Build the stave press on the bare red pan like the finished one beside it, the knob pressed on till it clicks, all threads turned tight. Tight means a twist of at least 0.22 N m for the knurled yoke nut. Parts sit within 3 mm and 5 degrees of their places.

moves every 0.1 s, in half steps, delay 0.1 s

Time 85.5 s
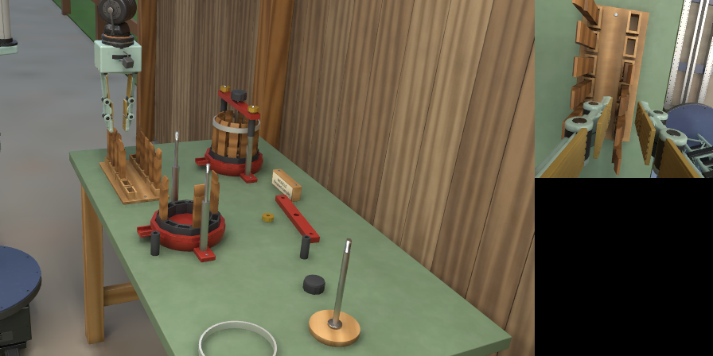C525 R408671691500600500410500457034e383472697

R500558500
R500566500
R500558500
R500542500500500498466
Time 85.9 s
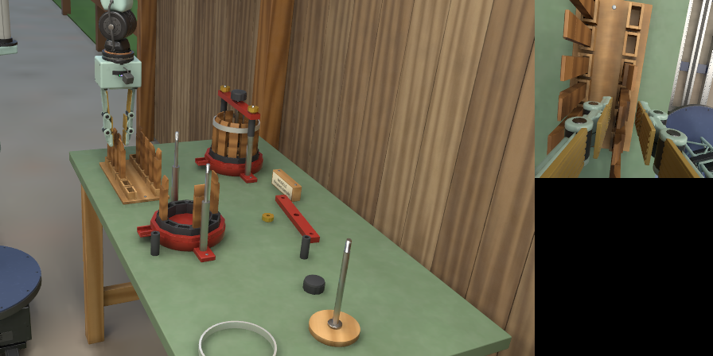C525 R408684691499600500410499457034e393483695

R498518500
hold
hold
R500500500
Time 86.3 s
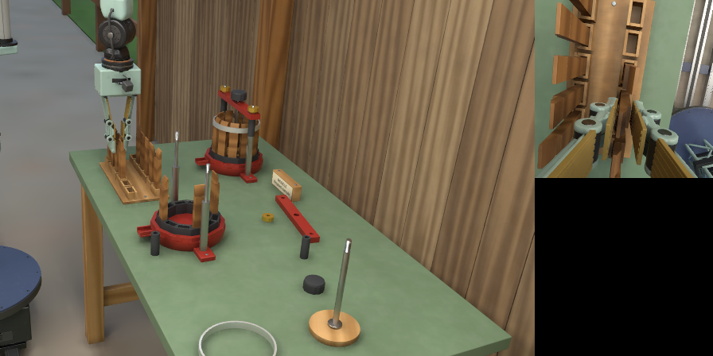C525 R408687691500600500410500457014e395485694

hold
R500496500
R500474500
R500446500
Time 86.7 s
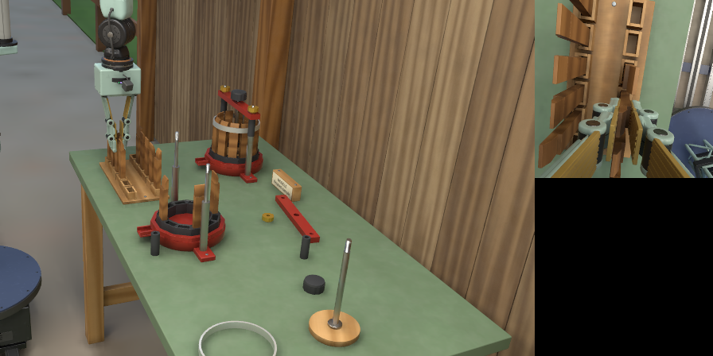C525 R408686691500600500410500457013e395485694

R498412500
R500390500
R500378500
R502376498
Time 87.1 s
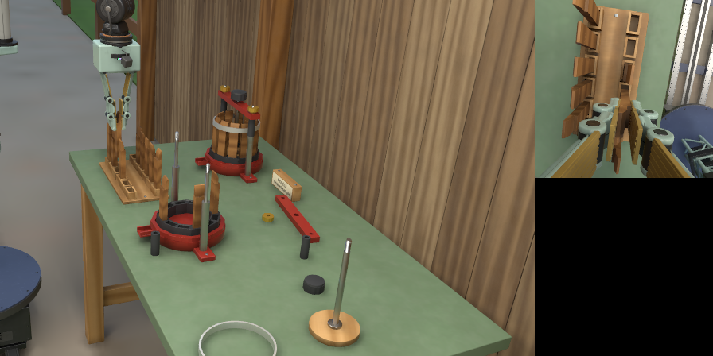C525 R408666691501600500410501457013e381470697

R503378490500498504500
R508386477500494502500
R519420439502484502500
R530456404502474502500
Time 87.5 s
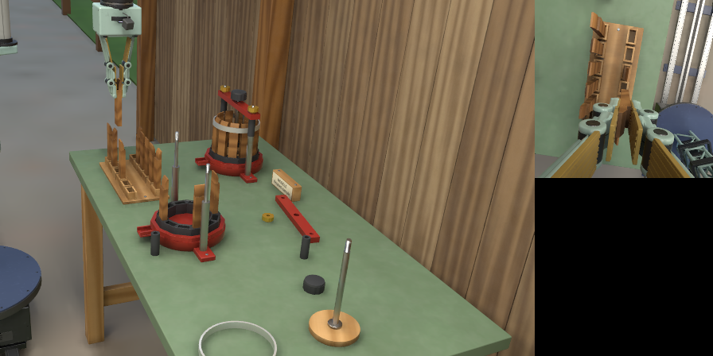C525 R409641688501600499411501454013e358452701

R540486383500470502500
R542498379498468500500
R546504381494468500500
R553506384494468498500
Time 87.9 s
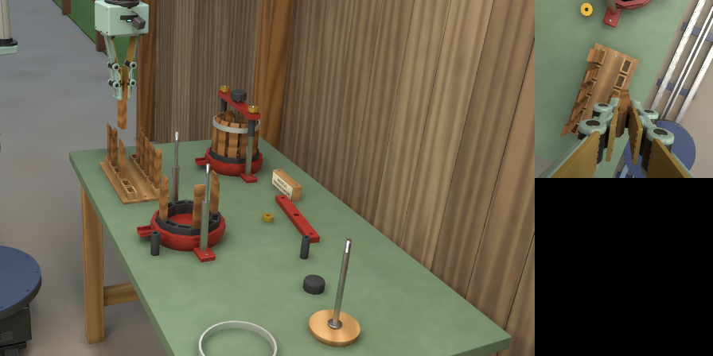C525 R417637664500600503424501435013e357454688

R563506389494468498500
R569506391494466498500
R576506398494466498500
R582506402496468498500
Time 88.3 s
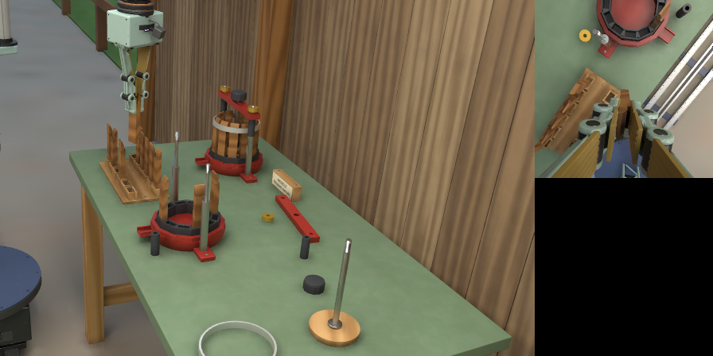C525 R431638640499600502443501418013e363462675

R584508402496468498500
R586508403496466496500
R584506404496466496500
R584506404494468496500
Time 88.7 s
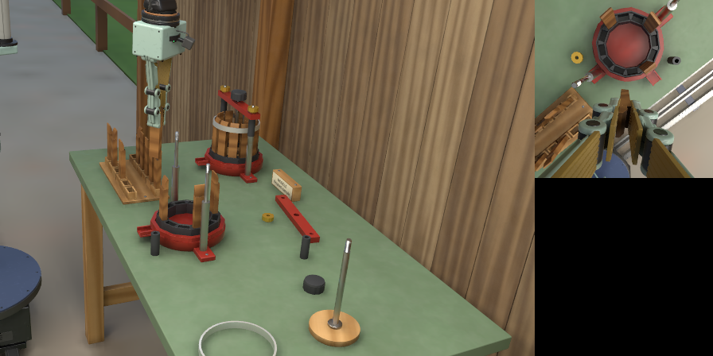C525 R449639620498600502465501406013e373474663

R584516404494468496500
R579530410496470496500
R562564433496476494500
R540598457496486494500
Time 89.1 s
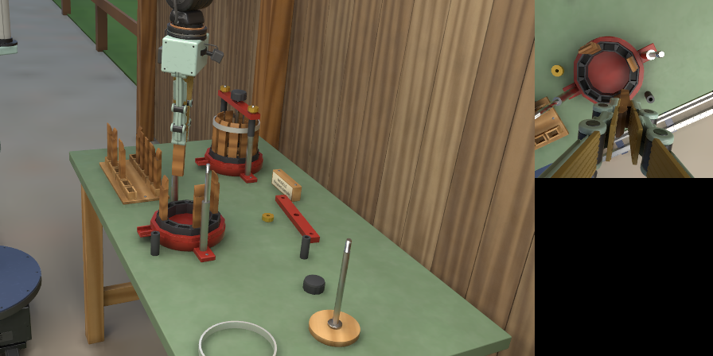C525 R465643601498600502487502401013e383490652

R518618479495494494500
R505616492
R500592500
R500564502498500498500
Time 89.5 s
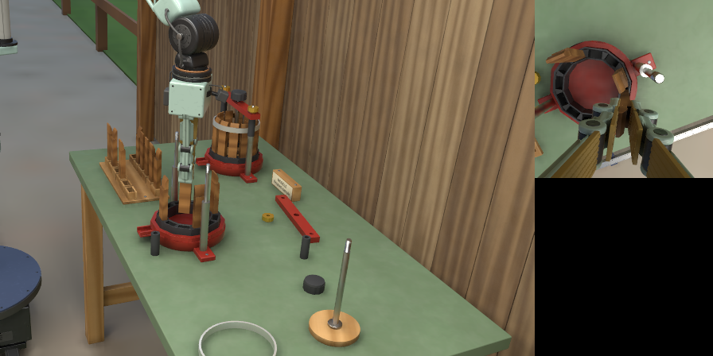C525 R469669597500600500491500400013e393508645

R498532502
hold
R500500500
hold
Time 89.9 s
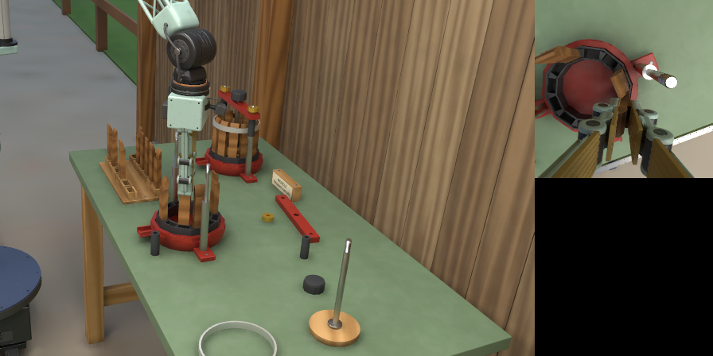C525 R469672597500600500491500400013e394510644

R500502500
hold
R498502500500500498500
R494504500499500492500
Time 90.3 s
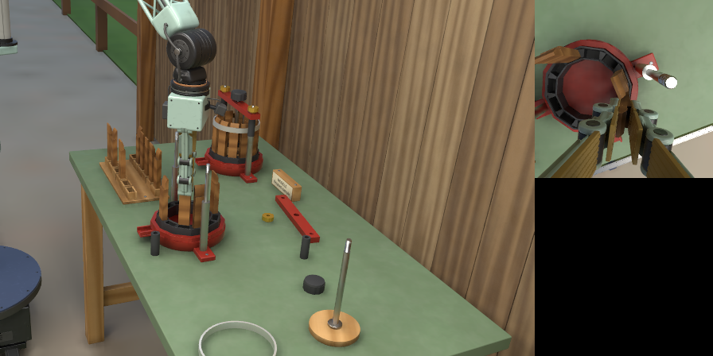C525 R469673597500600500491500400013e394510644

R492506501499502488500
R490504501501502488500
R496508500
R498508500
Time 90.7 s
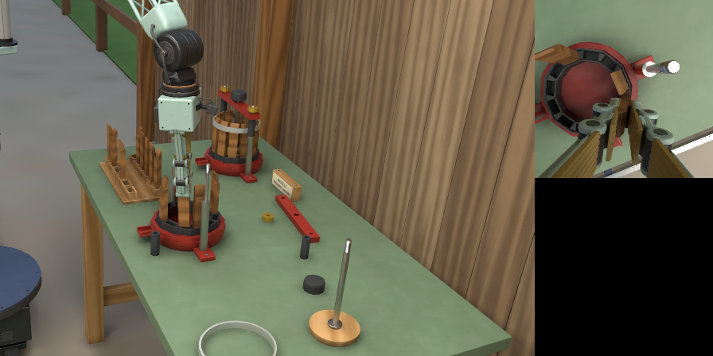C525 R467674597508600499490500400013e391507643

R500508500
R496502500
R496502502
R496504502
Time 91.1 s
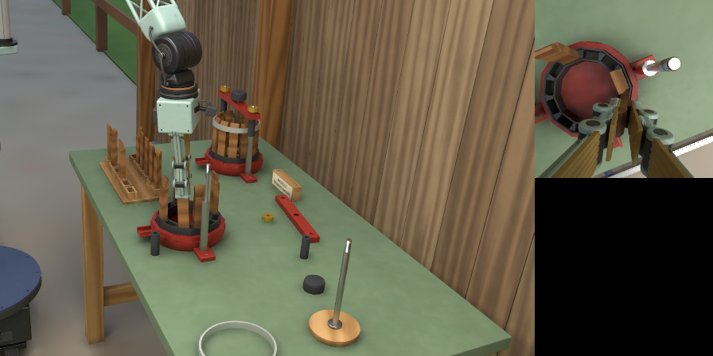C525 R467675597508600500491501400013e391507643

R500508500500500504500
R504510498500500506500
R506510498500500506500
R506508500500500504500
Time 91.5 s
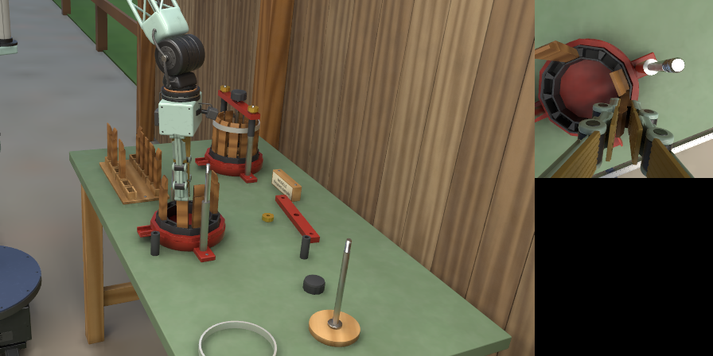C525 R467677597504600500491501400013e393510643

R504504500
hold
hold
hold
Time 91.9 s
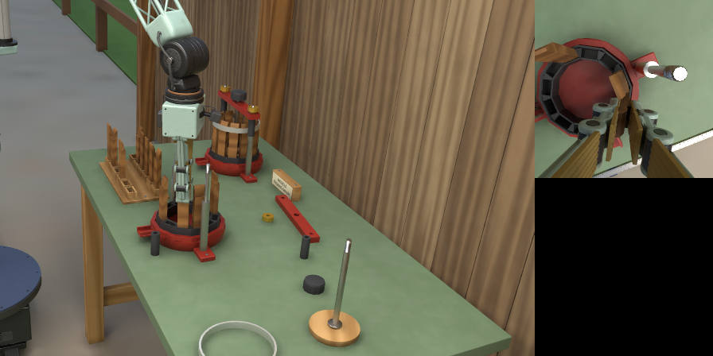C525 R468678597503600500490500400013e393511643

R506512500500500504500
R508520501502500506512
R506518500
hold
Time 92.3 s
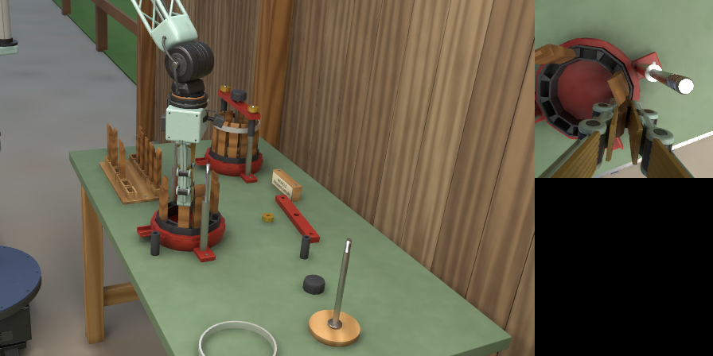C525 R469681597500600501491501400013e395514642

R500498500
hold
hold
R500496500
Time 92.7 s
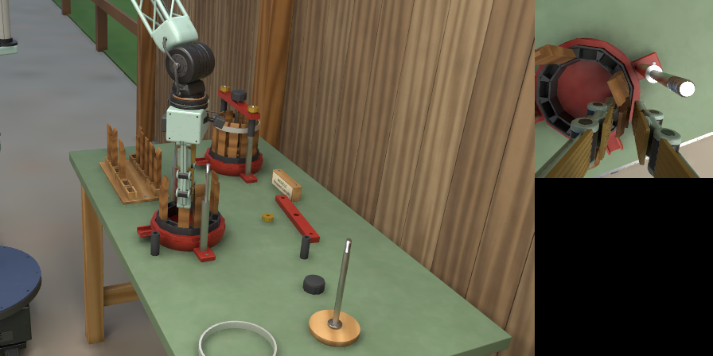C525 R469680597501600501491501400025e396515642

R500476500
R500450500
R500416500
R500394502
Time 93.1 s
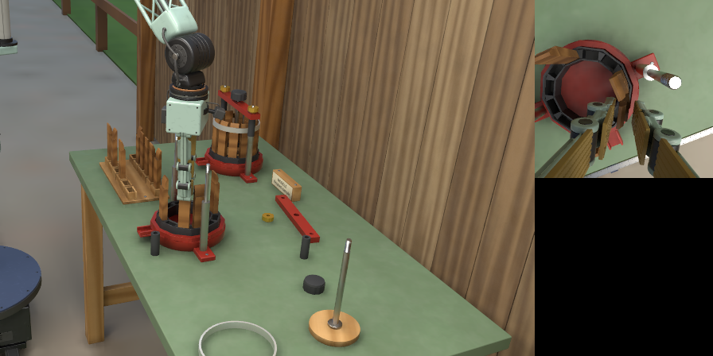C525 R469670597501600500490500400025e393508644

R491384513500498502500
R480394528500494502523
R461430559500488502500
R445468584502484502500
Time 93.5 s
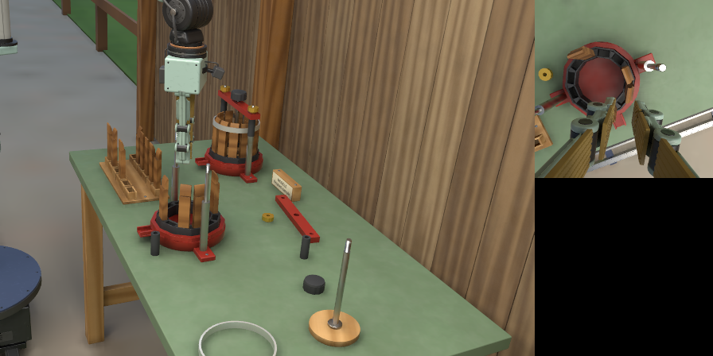C525 R464649604502600499495500400032e384491652

R436494601502482504500
R432504603502482504500
R431508603502480504500
R432508603504480504500
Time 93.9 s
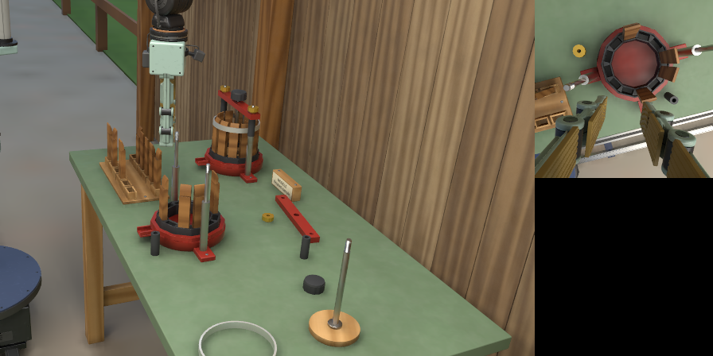C525 R450649625502600499509498400048e378478664

R433508603504482504500
R434508603504482504500
R432508603504480504500
R432508603504480502500
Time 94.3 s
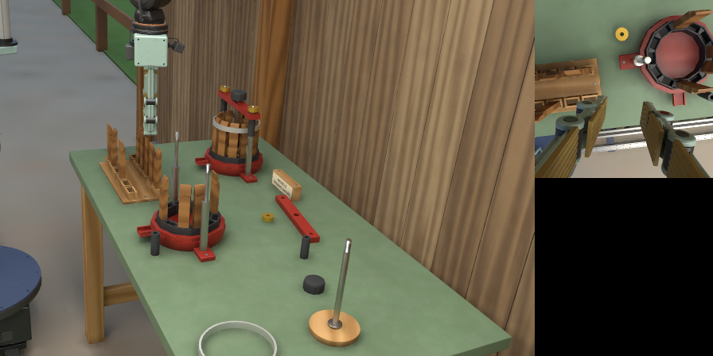C525 R438650644501600499521498402048e374471673

R432508603504482502500
R432508603504482504500
R434514603504480504500
R436526597504482504500
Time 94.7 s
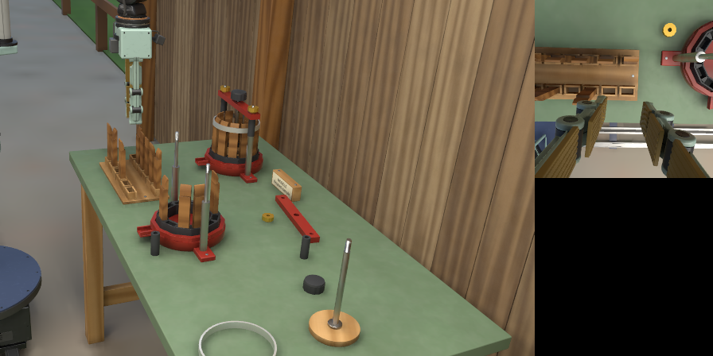C525 R421652669502600499536498407048e369462687

R452556574504486504500
R468582548504490504500
R484582523
R493558507
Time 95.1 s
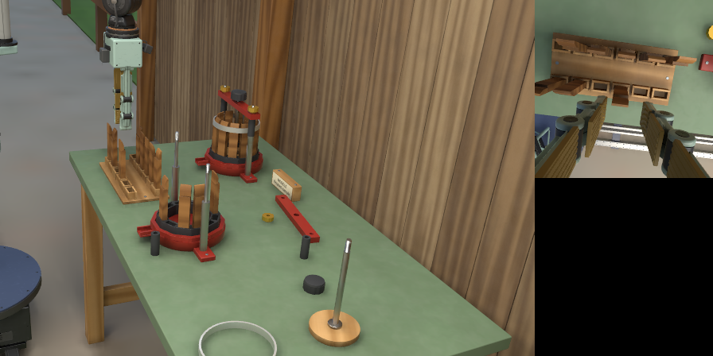C525 R414665680500600499543499410048e376466691

R498528502
R500510500
hold
hold
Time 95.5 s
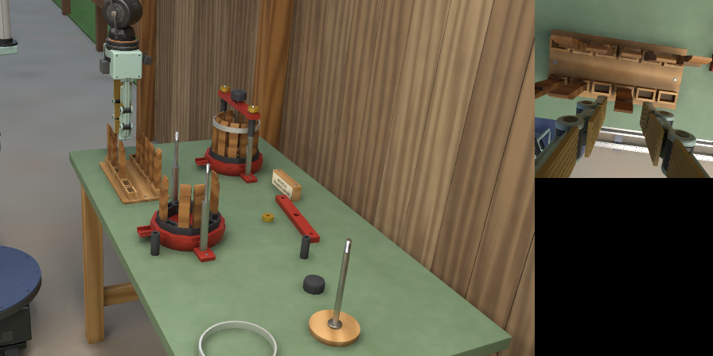C525 R413670681500600500543500410048e382472690

R500518500
R500538500
R500558498
R500566500
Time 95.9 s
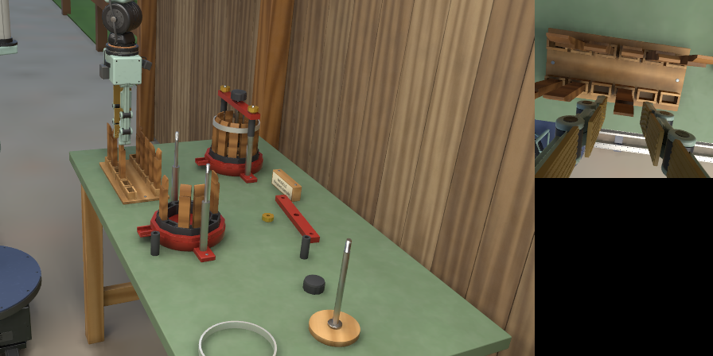C525 R413677680499600500543500410048e387478688

R498556500
R500540500500500498460
R500518500500500498460
R500506500498500498460
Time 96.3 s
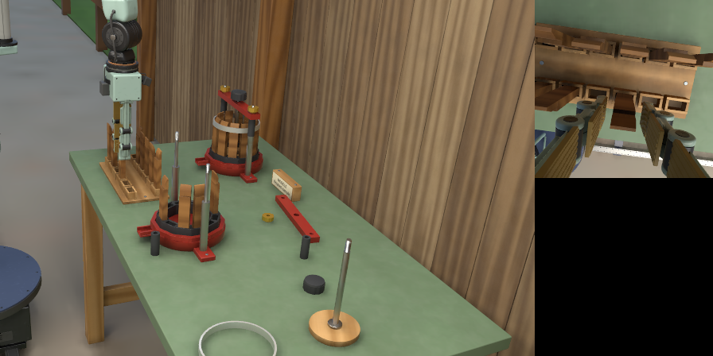C525 R413687680500600500543501410048e394486686

hold
R500498500500500500462
R500500500
R500496500
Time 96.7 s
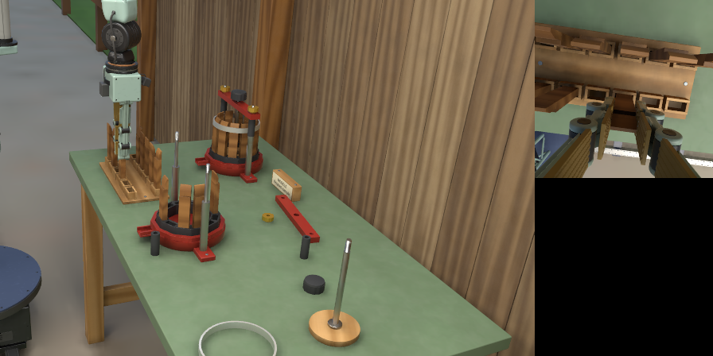C525 R413686680500600500543500410027e394486686

R500476500
R500450500
R498418500
R500394498
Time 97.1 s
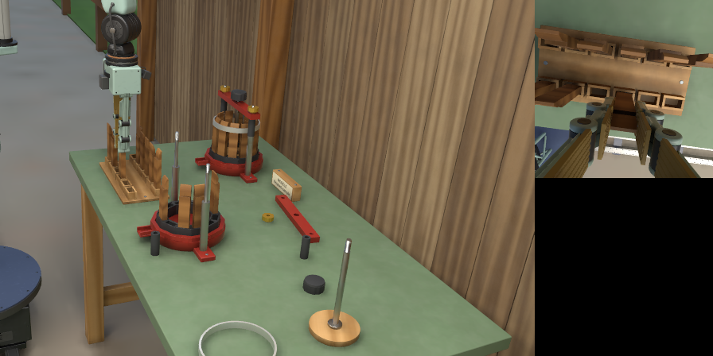C525 R413679680500600500543500410027e390481687

R503384492500494502500
R508388479500486502500
R520412445500468502500
R531438414500450502500
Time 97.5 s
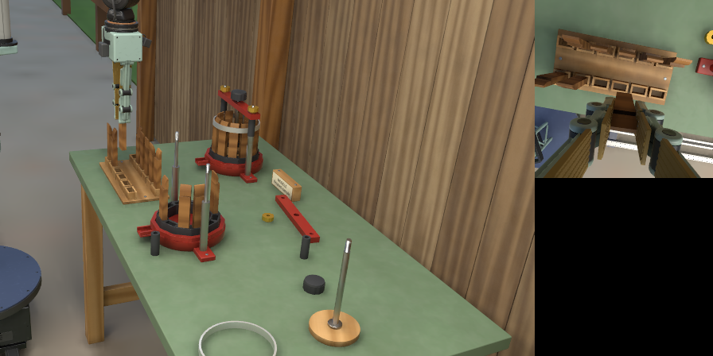C525 R414655677501600499550499414027e372463691

R538464397502438502500
R541480393500436500500
R541486389496434498500
R541486391494434498500
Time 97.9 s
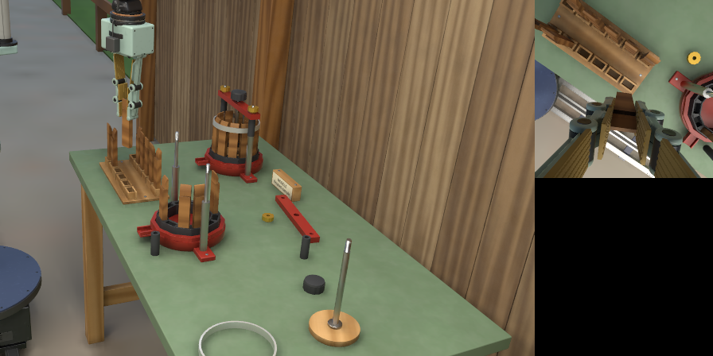C525 R422647656500600502583502445027e366462680

R549482396494432498500
R562484403496430498500
R584486427496430500500
R604486452496434498500
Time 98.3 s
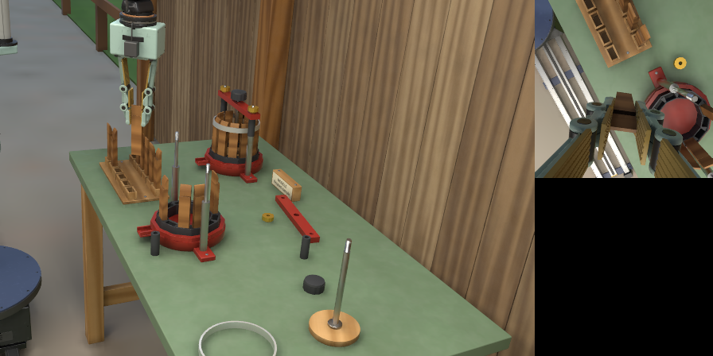C525 R437643633499600502600501500027e370469668

R616496477494440498500
R615510493496446496500
R592548501498460496500
R558588501498476496500
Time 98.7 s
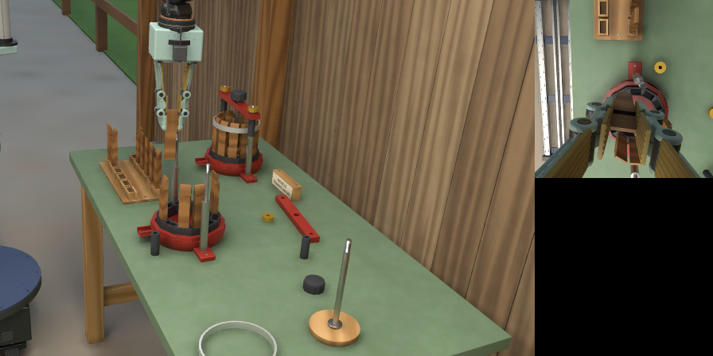C525 R459645630497600501593503538027e383481667

R528612500498488494500
R510614503
R500592502498500494500
R500566500
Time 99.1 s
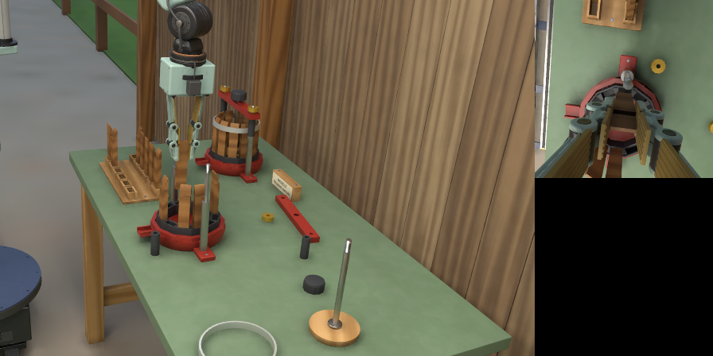C525 R463666630498600500590501543027e392492664

R498534500
R500514500
hold
hold
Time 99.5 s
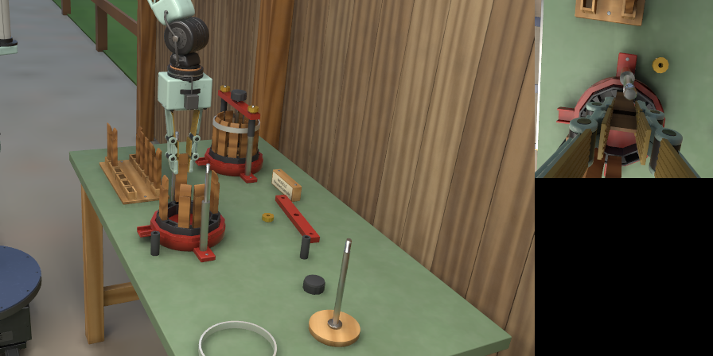C525 R463673630500600500591500542027e394497662

R498500500500500498500
R496504500502500494500
R494506498505500490500
R492508497507500491500
R494508498505500492500
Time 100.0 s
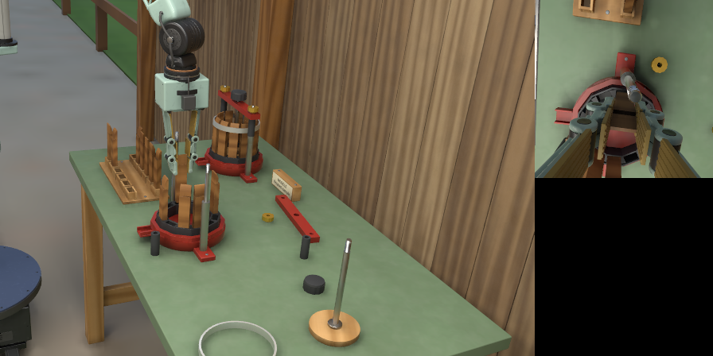C525 R462674630505600502590495542027e393496660

R498508498
R498506498
hold
R496504500
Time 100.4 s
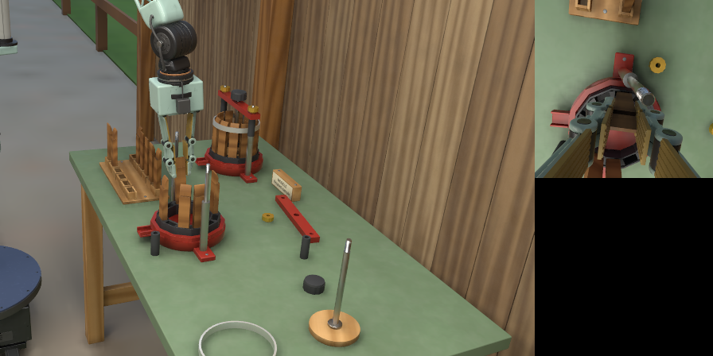C525 R461675630507600504590492542027e392496659

R496504500498500502500
R498508500498500504500
R504512500498500506500
R506510502498500506500
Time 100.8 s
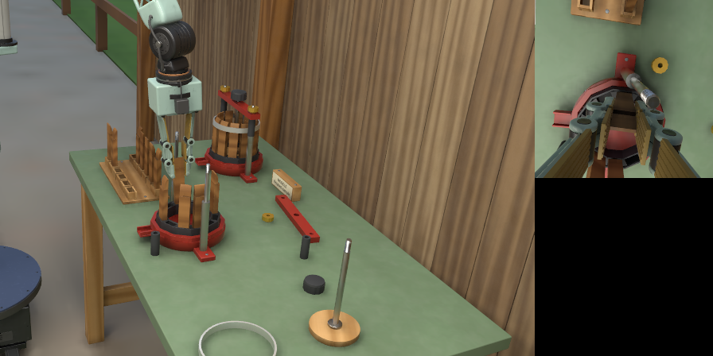C525 R461676629507600503590493542027e392496659

R506508502498500504500
R504506502498500502500
hold
hold
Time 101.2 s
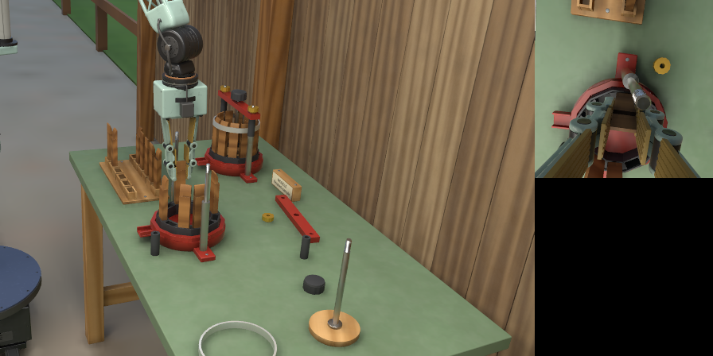C525 R462678630503600501591497542027e395499660

hold
R504512500498500504500
R506520500498500506512
R504518502
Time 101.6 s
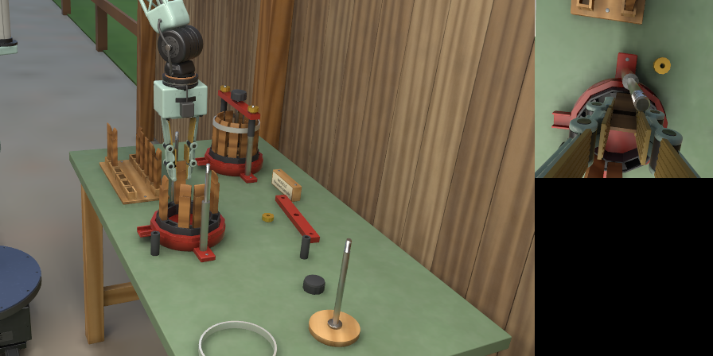C525 R462679630502600501591498542027e397501660

hold
R500500500
hold
hold
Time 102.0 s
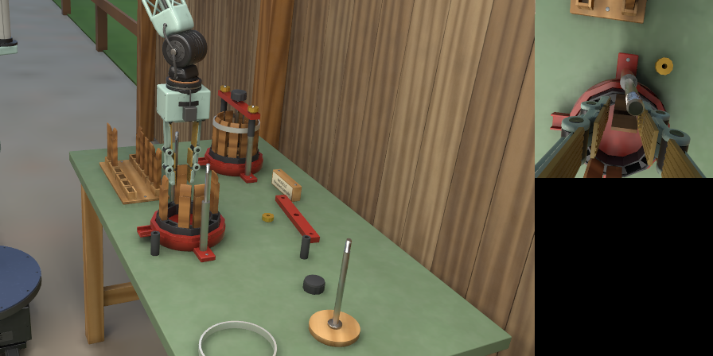C525 R462680630501600500591499542039e397502661

R500496500
R500476500
R500450500
R500420500
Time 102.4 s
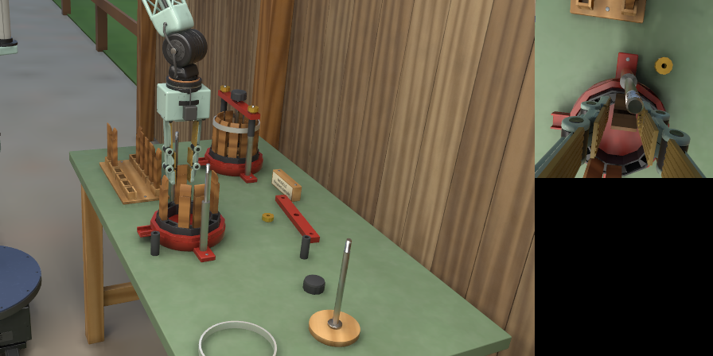C525 R462677630501600500591499542039e395498662

R500398500
R498386502
R496386506
R486398527
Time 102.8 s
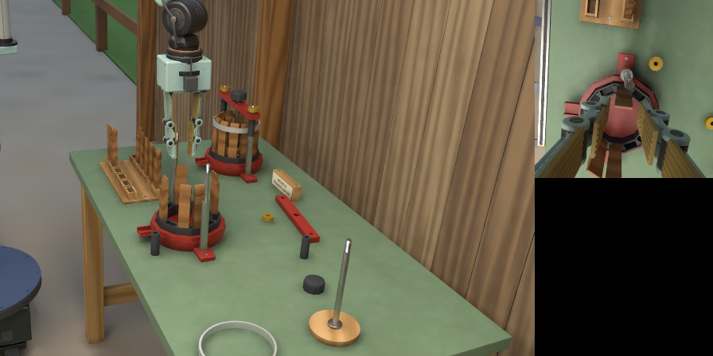C525 R462658630502600500591499542039e388488665

R472416554502500504495
R457456581
R450492596500498502500
R445512604
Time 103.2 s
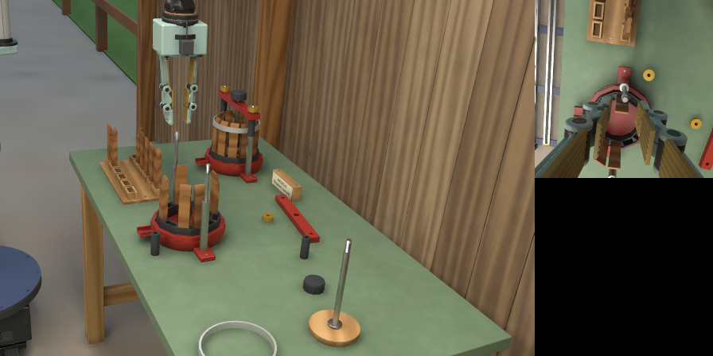C525 R455641643501600500591499542034e377471677

R443512606
R443514604
R446520602
R453544588
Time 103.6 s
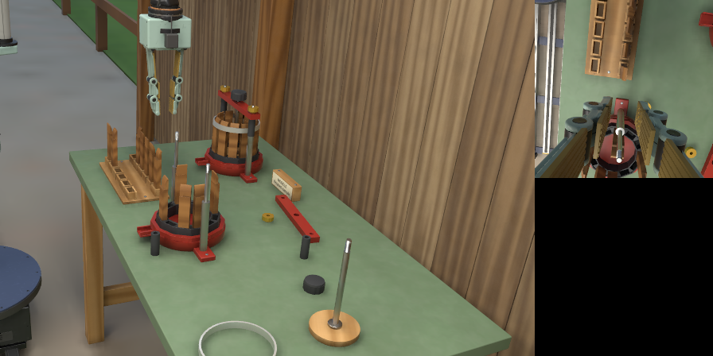C525 R445643663502600498590499543034e374466687

R462570571
R479594540
R491600515
R498584502504500502500
